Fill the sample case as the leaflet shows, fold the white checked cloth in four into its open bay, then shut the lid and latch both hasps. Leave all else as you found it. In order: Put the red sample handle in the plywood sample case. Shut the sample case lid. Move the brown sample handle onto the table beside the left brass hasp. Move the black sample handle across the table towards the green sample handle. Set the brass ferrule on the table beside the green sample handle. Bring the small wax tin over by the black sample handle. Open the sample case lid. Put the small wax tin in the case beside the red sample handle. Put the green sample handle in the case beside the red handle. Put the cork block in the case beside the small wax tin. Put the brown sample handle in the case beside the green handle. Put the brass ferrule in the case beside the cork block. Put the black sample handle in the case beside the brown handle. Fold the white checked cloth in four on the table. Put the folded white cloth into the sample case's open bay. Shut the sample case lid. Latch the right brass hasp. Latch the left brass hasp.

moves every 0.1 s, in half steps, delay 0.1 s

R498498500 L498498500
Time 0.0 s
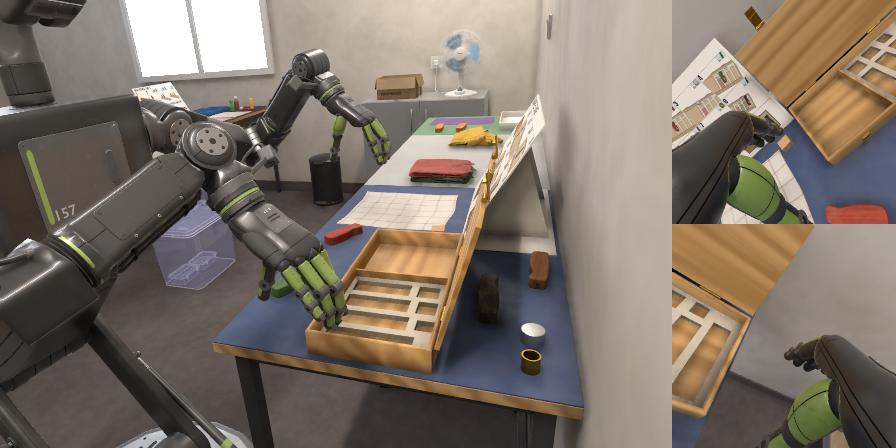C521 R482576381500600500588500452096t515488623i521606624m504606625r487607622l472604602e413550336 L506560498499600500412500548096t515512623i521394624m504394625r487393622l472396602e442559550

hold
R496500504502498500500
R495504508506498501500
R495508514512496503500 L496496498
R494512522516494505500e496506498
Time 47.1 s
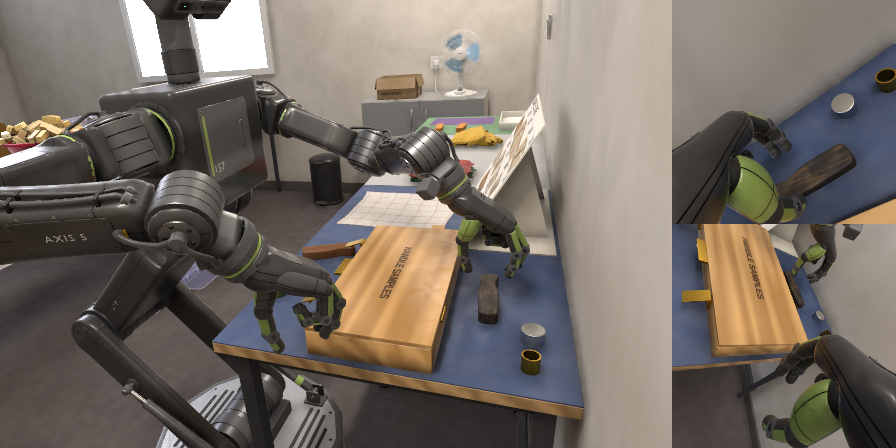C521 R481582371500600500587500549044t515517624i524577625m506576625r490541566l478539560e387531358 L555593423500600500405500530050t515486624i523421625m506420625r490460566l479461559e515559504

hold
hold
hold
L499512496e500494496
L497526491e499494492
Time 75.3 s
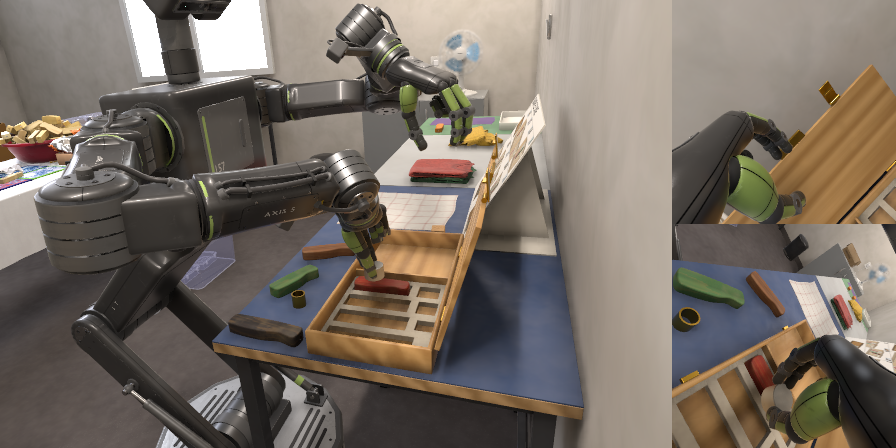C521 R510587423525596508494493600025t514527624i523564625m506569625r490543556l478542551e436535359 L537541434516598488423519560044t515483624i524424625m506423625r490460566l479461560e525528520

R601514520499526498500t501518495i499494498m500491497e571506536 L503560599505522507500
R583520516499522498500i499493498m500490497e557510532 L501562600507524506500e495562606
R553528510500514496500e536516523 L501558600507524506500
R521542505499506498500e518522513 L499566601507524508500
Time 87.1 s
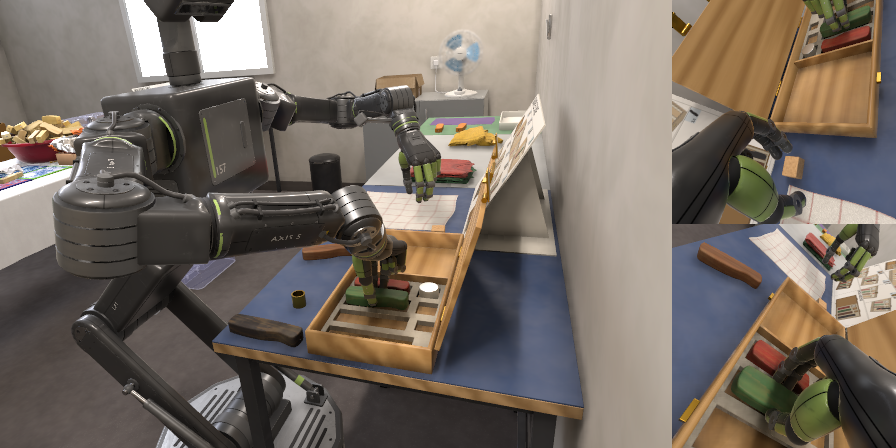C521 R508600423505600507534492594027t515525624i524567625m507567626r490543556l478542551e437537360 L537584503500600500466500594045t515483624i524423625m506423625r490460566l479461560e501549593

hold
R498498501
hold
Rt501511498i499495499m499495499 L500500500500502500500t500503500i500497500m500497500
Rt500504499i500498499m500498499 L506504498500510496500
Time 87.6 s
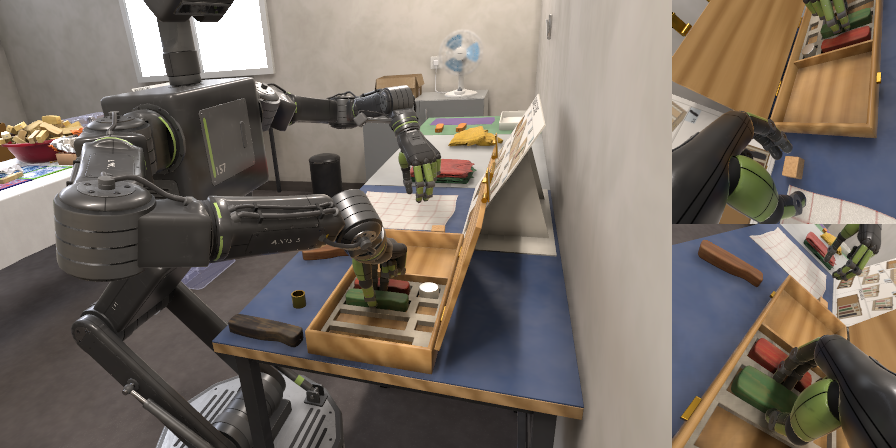C521 R508601423505600507534492594027t515525624i524567625m507567626r490543556l478542551e437538360 L537584503500600500466500594045t515483624i524423625m506423625r490460566l479461560e501549593

Rt500499500i500501500m500501500 L513508495504518492500e507502491
R498496501t500497500i500503500m500503500 L519512493505528490500e512506485
R500492500t500496500i500505500m500505500 L524514491503536486500e516508479
R497478499500502500500 L528520490503542484500
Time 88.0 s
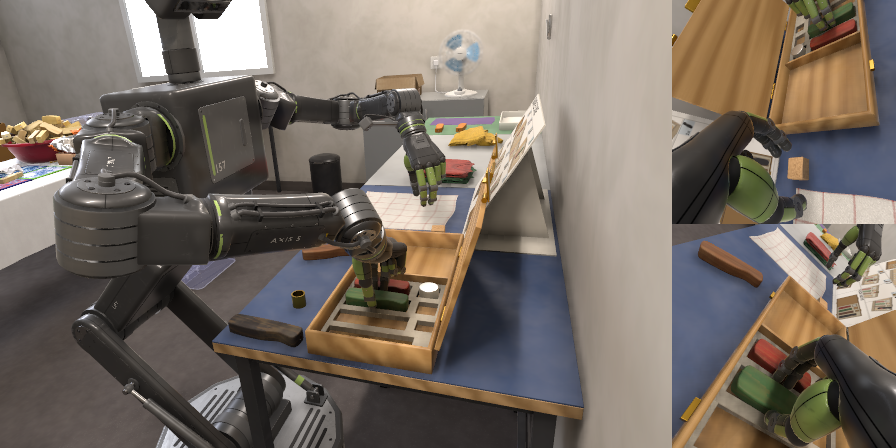C521 R508600423505600507534492594031t514522624i524569625m507569626r490543556l478542551e437537360 L541587502506600502482500598050t515486624i524421625m506420626r490460566l479461560e503549591

R493460494500504500500t500496500i500505500m500506500r500499502l500499502 L533520490502544482500
R484452474500510500500t500496500i500505500m500506500r500498506l500499503 L531520491502542482500
R473452450498520501500t501497500r500499505l501497504 L527516492501538485500
R458464428497528503500r500499503l501499505e420476479 L521512494500532487500
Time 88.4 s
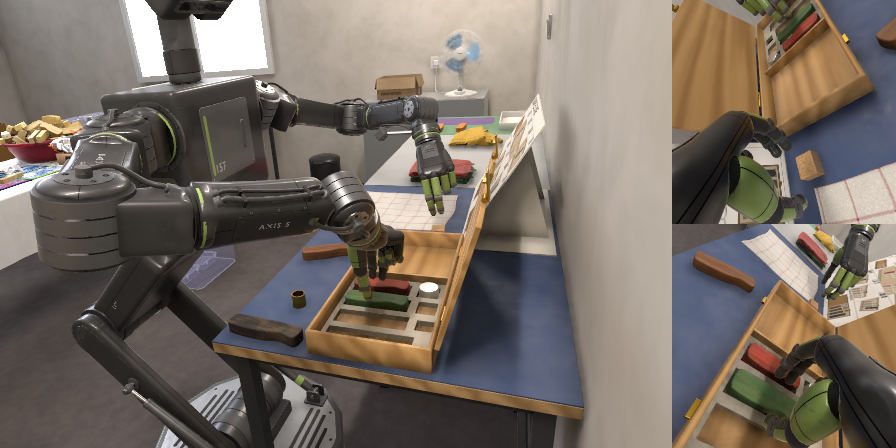C521 R506592419505600507540492591043t514518624i524575625m507576626r490541560l478541554e434534359 L549591499518598499513499599051t515486624i524421625m506420626r490460566l479461560e506552586

R451476414497534503500r500500502e406482484 L516508496498524490500
R449482408497536503500r500500502l500500503e402492489 L508504499500512494500
R450484406497536503500r500500502e402498496 L502502499
R451484407498536505500r500500502l500500502e409498502
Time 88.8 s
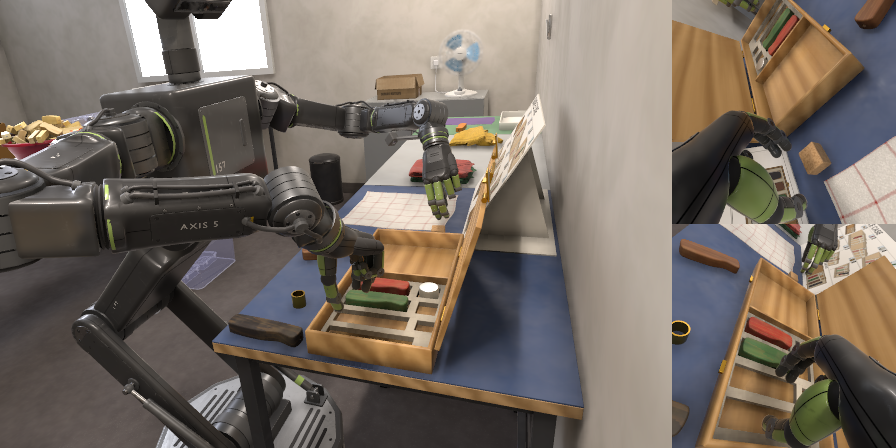C521 R496587400504600503562495579045t515517624i524576625m507578626r490541563l479539558e414531355 L552593498524597495527498596051t515486624i524421625m506420626r490460566l479461560e508554584

R449484410498536505500r500500502 L500498500500500500500
R453482413498534505500
R457484418498532505500m500499499r500499501
R464486432497526503500r500499501
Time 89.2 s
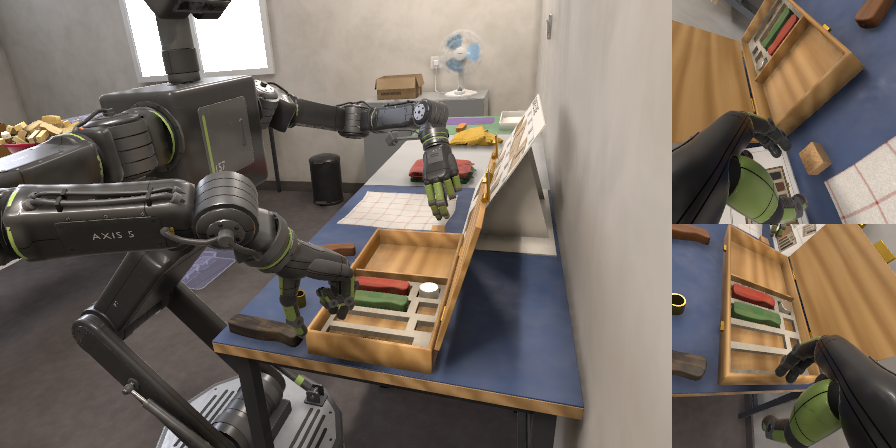C521 R486584381502600501580498560045t515517624i524576625m507577626r490541565l478539560e395531356 L552593498524597495527498596051t515486624i524421625m506420626r490460566l479461560e508554583

R470490449497520503500
R483494472498512501500
L499498503
hold
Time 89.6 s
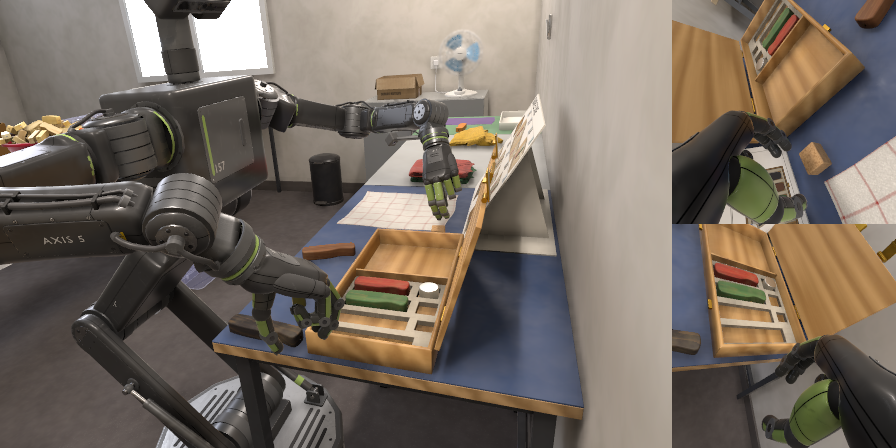C521 R481583371501600500587499549045t515517624i524576625m507576625r490540566l478539560e386531358 L552593498524597495527498596051t515486624i524421625m506420626r490460566l479461560e508554583

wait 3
L499498503
R501498502
hold
L501498502
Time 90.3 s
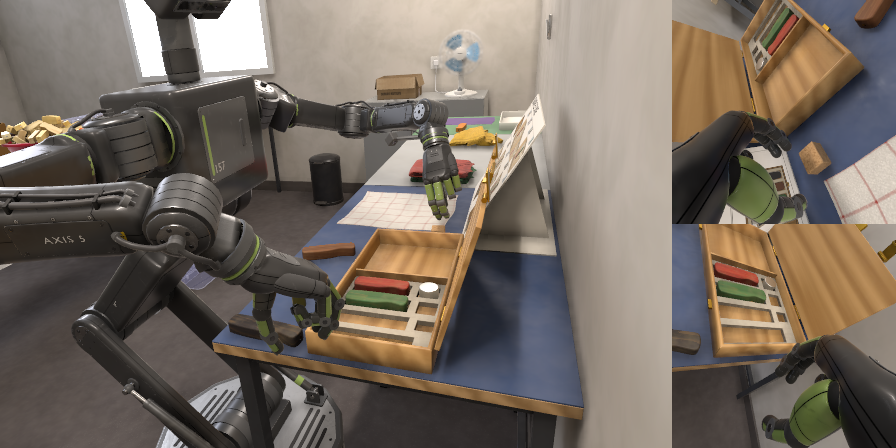C521 R481583371500600500587500549045t515517624i524576625m507576625r490540566l478539560e387531358 L552593498524597495527498596051t515486624i524421625m506420626r490460566l479461560e508554583

hold
hold
L488508492
L479520484
L477530485
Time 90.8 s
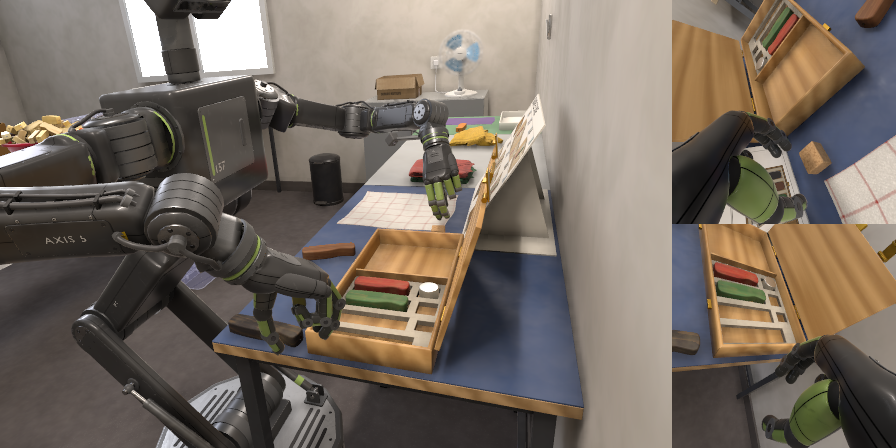C521 R481583371500600500587500549045t515517624i524576625m507576625r490540566l478539560e387531358 L551594498524597495527498596051t515486624i524421625m506420626r490460566l479461560e508554583

L485536488
L492538495
L497534499
L499520503
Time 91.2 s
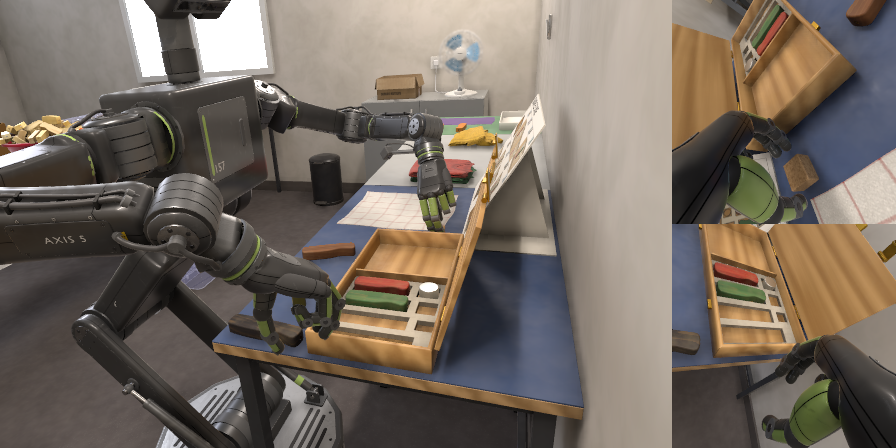C521 R481583371500600500587500549045t515517624i524576625m507576625r490540566l478539560e387531358 L548602495524597495527498596051t515486624i524421625m506420626r490460566l479461560e507558582

hold
hold
Lt500493500i500506500m500506500
L500498500t500487500i500512500m500512500
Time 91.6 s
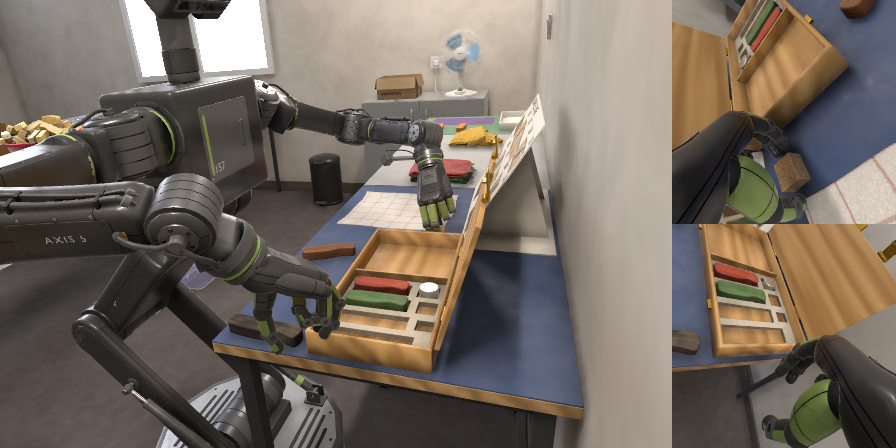C521 R481583371500600500587500549045t515517624i524576625m507576625r490540566l478539560e387531358 L548604495524597495527498596050t515486624i524421625m506420626r490460566l479461560e507559583

Li500512500m500512500
Lt500497500i500501500m500502499
Lt501486497i499505499m500505498r500500498l500500498
Lt503473491i499511496m499511495r500500497l501500497
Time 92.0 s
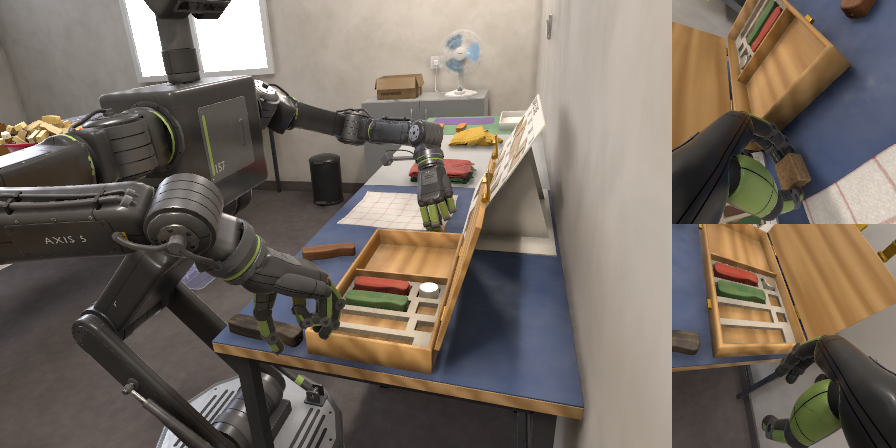C521 R481583371500600500587500549045t515517624i524576625m507576625r490540566l478539560e387531358 L548604495524597495527498596032t515477624i524430625m506429625r490460566l479461560e507559582

Lt504468488i498517495m499516494
Lr500500497l501499497
Lt503469489i498519495m500518494r500500497
Lt503470489i498518495m500517494l500500498
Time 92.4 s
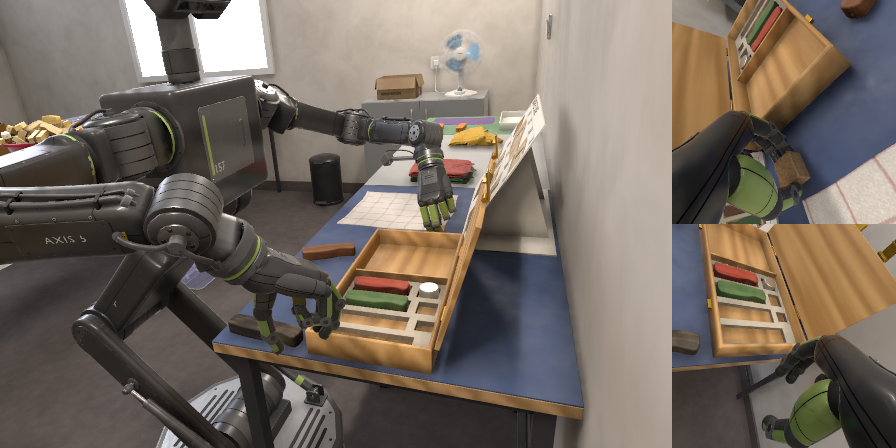C521 R481583371500600500587500549045t515517624i524576625m507576625r490540566l478539560e387531358 L548604495524597495527498596028t516473624i523430625m506430625r490460562l479460556e507559582

Lt502471489i498517495m499516494r500500497l500500498
L499494503t502475491i499514496m499513495l500500498
L499476503t502478493i499512497m499512496r499499497l500499498
L497452499t501479493m500511496l500499498
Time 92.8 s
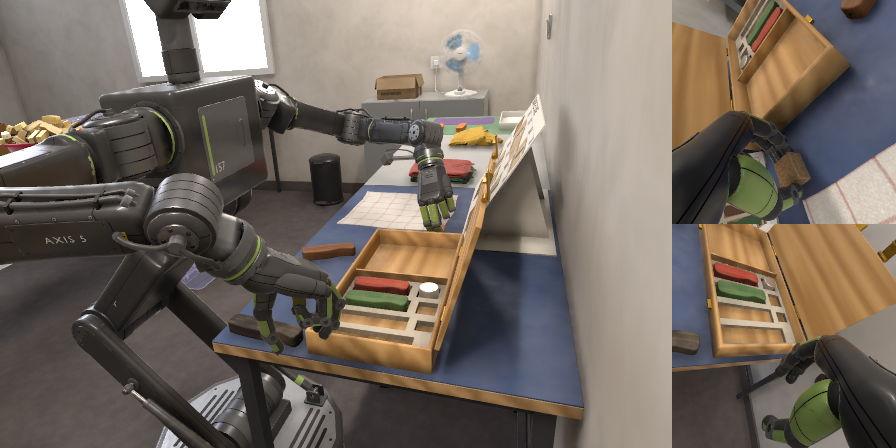C521 R481583371500600500587500549045t515517624i524576625m507576625r490540566l478539560e387531358 L548604495524597495527498596028t515474624i524431625m506431625r491460559l479460553e507559582

L492434479t501480494i499511498
L487430454500502500500m500510496r500499499l500499499
L480452422i499511497l500499499
L472480397500504500500m499510497r500499499
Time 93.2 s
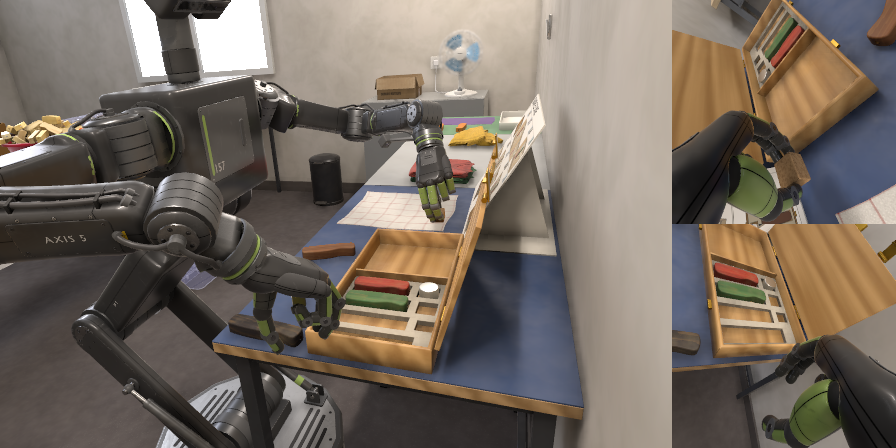C521 R481583371500600500587500549045t515517624i524576625m507576625r490540566l478539560e387531358 L547591488524597495528498596028t515474624i524431626m507431625r490458557l478459552e510556579

L470496385r500499499e540510413
L470498385500502500500t502478494
L468496386499504498500t502477493i498511497m500511496
L468496386
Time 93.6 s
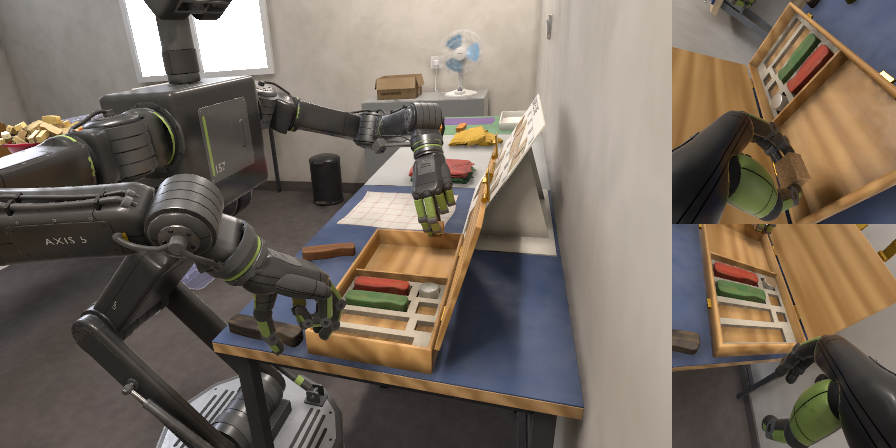C521 R481583371500600500587500549045t515517624i524576625m507576625r490540566l478539560e387531358 L540590464523597495530498595029t515475624i524431625m506431625r490457556l478458551e519558561

L469496388497504499500i499512497
L469498388
L469498388499504498500
L470498390
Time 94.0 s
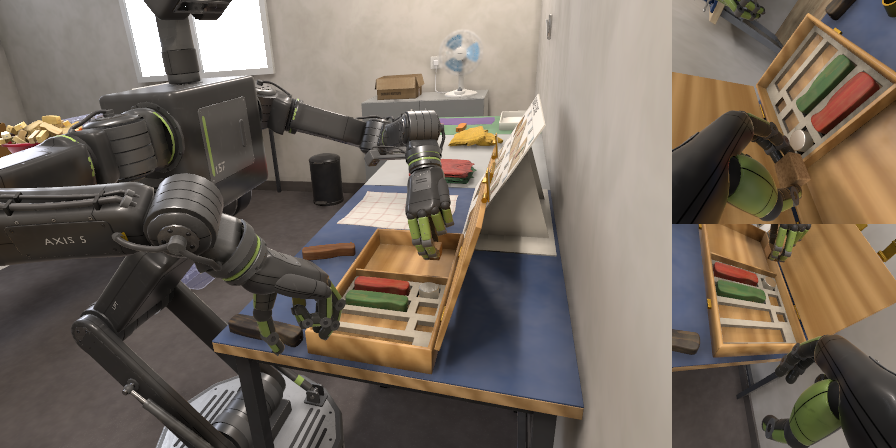C521 R481583371500600500587500549045t515517624i524576625m507576625r490540566l478539560e387531358 L534590439523597494533498594028t514475624i524431625m507431625r490457556l478458551e522559538

L471502398498502501500
L476510413498502501500
L484526446
L494536479e490510480
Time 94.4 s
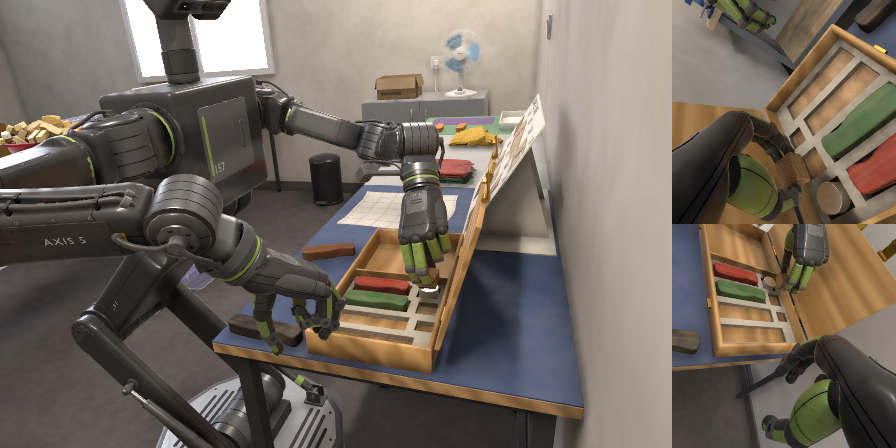C521 R481583371500600500587500549045t515517624i524576625m507576625r490540566l478539560e387531358 L529592417523597494535498594028t514475624i524431625m507431625r490457556l478458551e520557516

L499528498
hold
hold
L498498501499502498500
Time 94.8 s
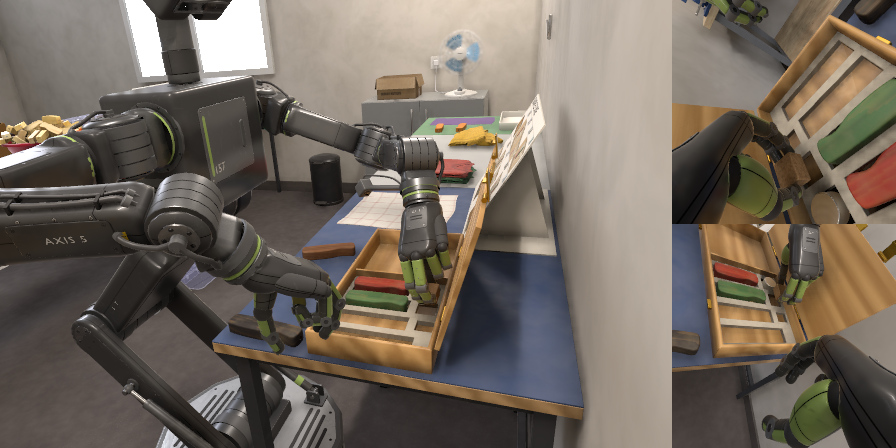C521 R481583371500600500587500549045t515517624i524576625m507576625r490540566l478539560e387531358 L528597416523597493534498594028t514475624i524431625m507431625r490457556l478458551e519559514

Lt503478493
hold
hold
L495500504500498506500
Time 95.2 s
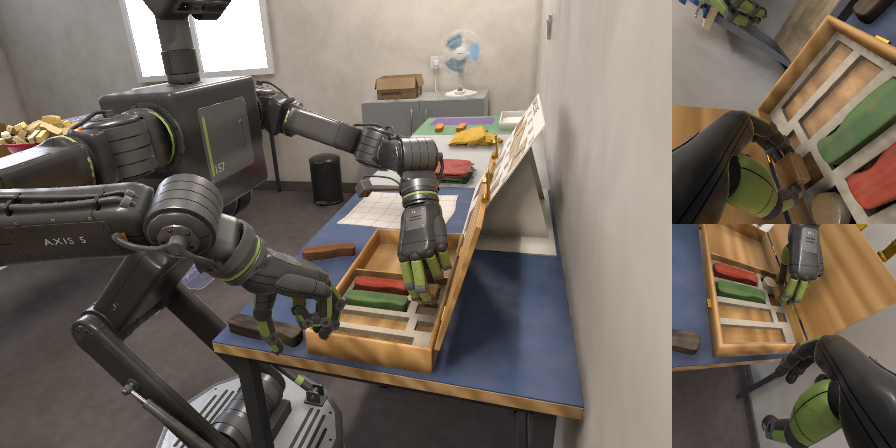C521 R481583371500600500587500549045t515517624i524576625m507576625r490540566l478539560e387531358 L528597416524597493535498594028t515475624i524431625m507431625r490457556l478458551e519559514

L493504503504496511500
L494506502
L499504503
L500504504
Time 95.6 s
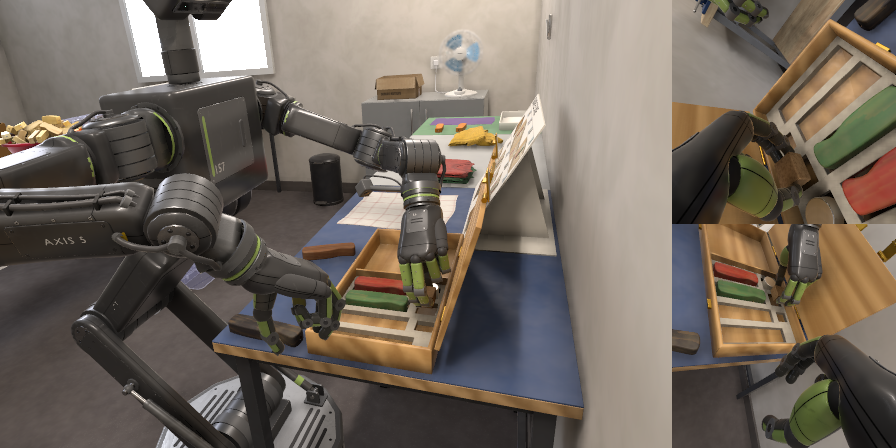C521 R481583371500600500587500549045t515517624i524576625m507576625r490540566l478539560e387531358 L527598416519598495534498594028t515474624i524431625m507431625r490457556l478458551e518559513

L499506503
L499508503
L499510503
L499510503
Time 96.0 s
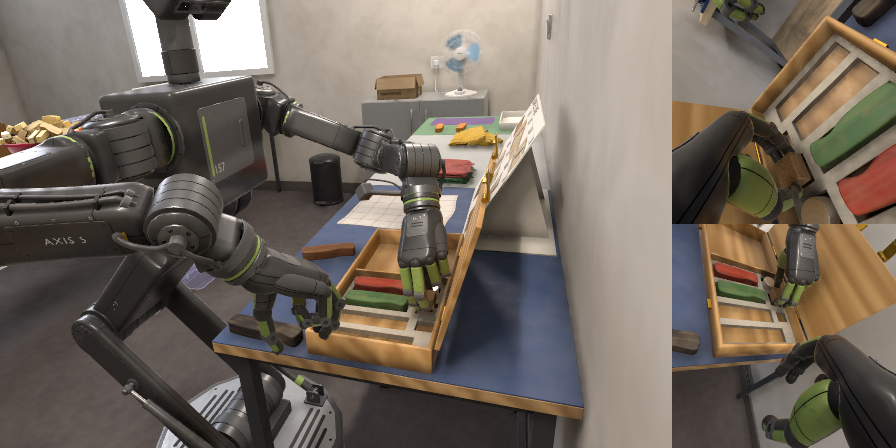C521 R481583371500600500587500549045t515517624i524576625m507576625r490540566l478539560e387531358 L527600416519598495534498594028t515474624i524431625m507431625r490457556l478458551e518560513

L499510503
hold
hold
hold
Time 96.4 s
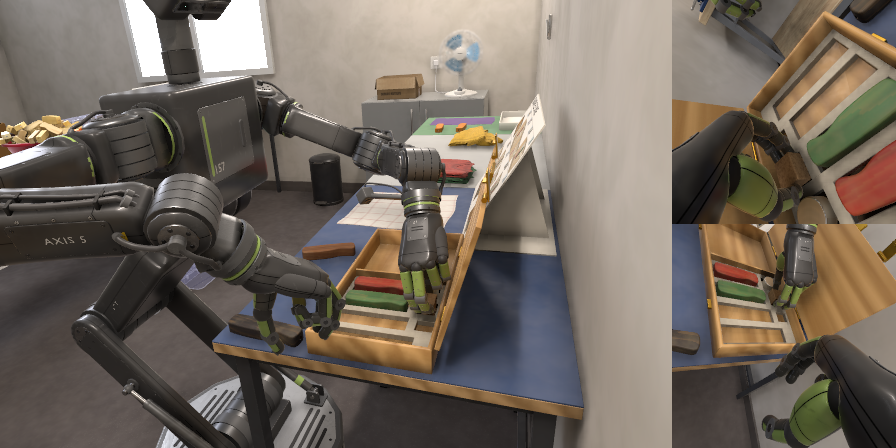C521 R481583371500600500587500549045t515517624i524576625m507576625r490540566l478539560e387531358 L527601416519598495534498594028t515475624i524431625m507431625r490457556l478458551e518561513

R505500526500492500500t500497500i500503500m500503500 L500502500
R515502552500484500500
R524504576502476499500 L501502502
R528506592501470497500 L501502502t502482495i499509498m499508498
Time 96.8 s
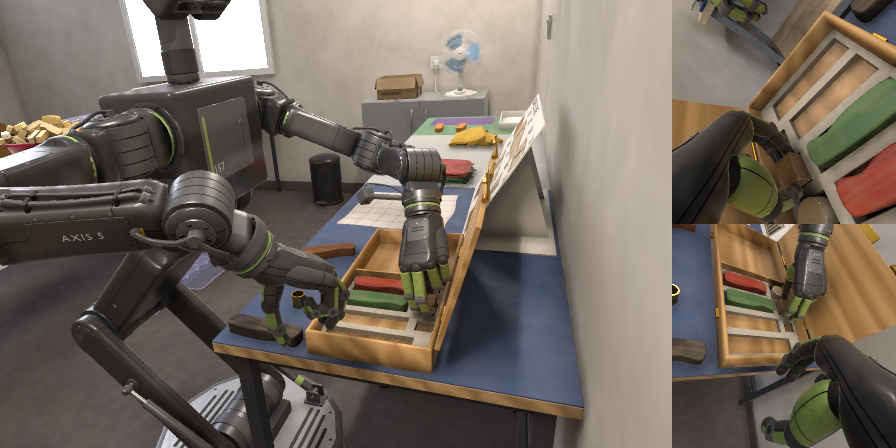C521 R483584378500600500583500556049t515515624i524579625m507579625r490540566l478539560e389531358 L527601416519598495534498594028t515475624i524432625m507431625r490457556l478458551e517561513

R530506604501466497500e566492488 Lt501494499i499503500m500503500e499500496
R532508610502464499500 Lt500501500i500499500m500499500
R530506610503464497500 Lt500503500i500497500m500497500
R523508613503464497500 L501496502t500502500i500496500m500496500
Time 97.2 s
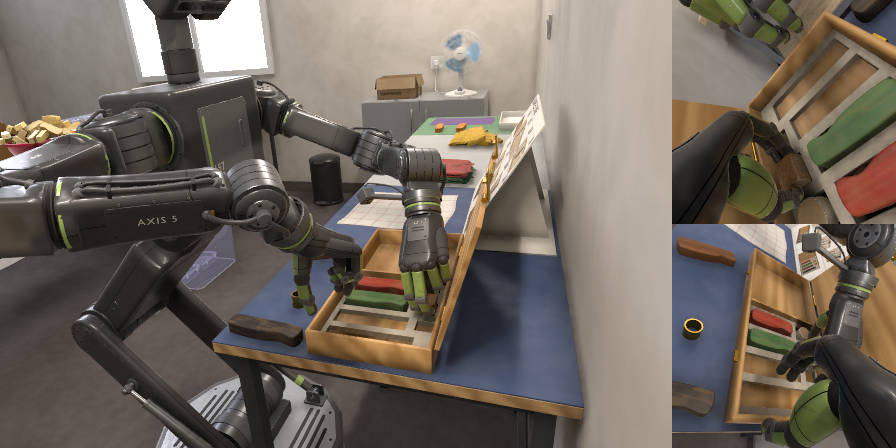C521 R490586400501600502566498575050t515514624i524579625m507579625r490540566l478539560e404530355 L528601416519598495534498594031t515477624i524431625m507430625r490457556l478458551e517561513

R517506613504466499500 L500478504
R511504615504466499500e591496511 L500458511500498500500t500505500i500493500m500495500r500500501l500500501e504492499
R505504616503466497500e589494516 L503450537499492503500i500495500r500500503l501502503e516484532
R498504616503466497500 L505456566500484504500r500501504l501503504e523484562
